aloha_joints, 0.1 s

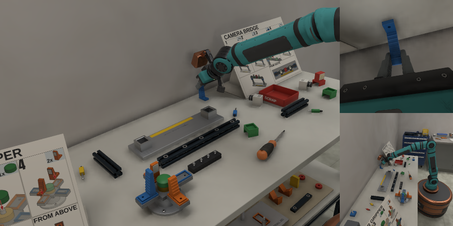R joints -11 11 104 -23 21 29, 887 130 63, 72 0 -69, 0 100 0, 21. Camera -116 944 620, 75 -47 -47, -57 -81 -9
[-0.192, 0.195, 1.815, -0.400, 0.361, 0.512, 0.19]

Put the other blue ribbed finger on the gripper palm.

[-0.193, 0.184, 1.794, -0.373, 0.389, 0.482, 0.00]
